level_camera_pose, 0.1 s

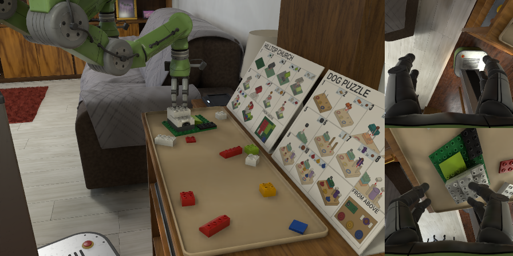R -42 422 1215, 0 100 8, -3 8 -100, 75, tips 19 -45 146, 18 46 146, -18 48 147, -18 -48 147. L -332 334 1443, 0 100 0, 56 0 -83, 126, tips 18 74 147, 18 -74 147, -18 -74 147, -18 74 147. Base. Camera 523, 0 41 91, 100 0 0
R489606554500600508497508400075t500500500i500500500m500500500r500500500 L417583611500600500556500417126t500500500i500500500m500500500r500500500 B500500500

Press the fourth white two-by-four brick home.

R489608554500600508499508400075
